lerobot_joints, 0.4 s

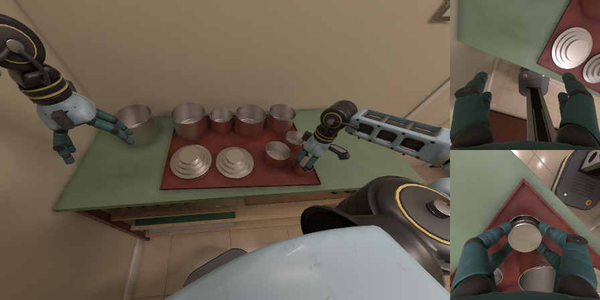R joints 89 113 -103 124 -97 78 85, 287 -463 69, 0 1 -100, -30 96 1, 37, tips 20 -26 130, 19 27 130, -19 27 130, -19 -28 130. L joints 109 34 -93 90 -74 98 -33, 488 129 270, 0 0 -100, 0 -100 0, 112, tips 19 66 131, 19 -66 131, -19 -66 131, -19 66 131. Torso joints 673. Base. Camera 120 -35 566, 56 -28 -78, -45 -89 0
{"right_j1.pos": 88.9, "right_j2.pos": 112.9, "right_j3.pos": -103.0, "right_j4.pos": 124.3, "right_j5.pos": -97.0, "right_j6.pos": 78.1, "right_j7.pos": 84.8, "right_grip.pos": 33, "right_thumb_x.pos": 20.0, "right_thumb_y.pos": -26.0, "right_thumb_z.pos": 129.7, "right_index_x.pos": 18.6, "right_index_y.pos": 27.4, "right_index_z.pos": 130.2, "right_middle_x.pos": -18.6, "right_middle_y.pos": 26.6, "right_middle_z.pos": 130.4, "right_ring_x.pos": -18.6, "right_ring_y.pos": -27.9, "right_ring_z.pos": 130.5, "left_j1.pos": 109.4, "left_j2.pos": 34.1, "left_j3.pos": -92.5, "left_j4.pos": 90.2, "left_j5.pos": -73.8, "left_j6.pos": 98.2, "left_j7.pos": -33.0, "left_grip.pos": 100, "left_thumb_x.pos": 18.6, "left_thumb_y.pos": 66.1, "left_thumb_z.pos": 131.0, "left_index_x.pos": 18.6, "left_index_y.pos": -66.1, "left_index_z.pos": 131.0, "left_middle_x.pos": -18.6, "left_middle_y.pos": -66.1, "left_middle_z.pos": 131.0, "left_ring_x.pos": -18.6, "left_ring_y.pos": 66.1, "left_ring_z.pos": 131.0, "t1.pos": 672.5, "forward.pos": 0.0, "left.pos": 0.0, "turn_left.pos": 0.0}

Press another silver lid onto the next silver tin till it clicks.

{"right_j1.pos": 88.9, "right_j2.pos": 112.9, "right_j3.pos": -102.9, "right_j4.pos": 124.3, "right_j5.pos": -97.0, "right_j6.pos": 78.1, "right_j7.pos": 84.8, "right_grip.pos": 48, "right_thumb_x.pos": 19.1, "right_thumb_y.pos": -35.8, "right_thumb_z.pos": 130.3, "right_index_x.pos": 18.6, "right_index_y.pos": 35.5, "right_index_z.pos": 130.3, "right_middle_x.pos": -18.6, "right_middle_y.pos": 35.8, "right_middle_z.pos": 130.5, "right_ring_x.pos": -18.6, "right_ring_y.pos": -35.9, "right_ring_z.pos": 130.5, "left_j1.pos": 109.4, "left_j2.pos": 34.1, "left_j3.pos": -92.5, "left_j4.pos": 90.2, "left_j5.pos": -73.8, "left_j6.pos": 98.2, "left_j7.pos": -33.0, "left_grip.pos": 100, "left_thumb_x.pos": 18.6, "left_thumb_y.pos": 66.1, "left_thumb_z.pos": 131.0, "left_index_x.pos": 18.6, "left_index_y.pos": -66.1, "left_index_z.pos": 131.0, "left_middle_x.pos": -18.6, "left_middle_y.pos": -66.1, "left_middle_z.pos": 131.0, "left_ring_x.pos": -18.6, "left_ring_y.pos": 66.1, "left_ring_z.pos": 131.0, "t1.pos": 672.6, "forward.pos": 0.0, "left.pos": 0.0, "turn_left.pos": 0.0}
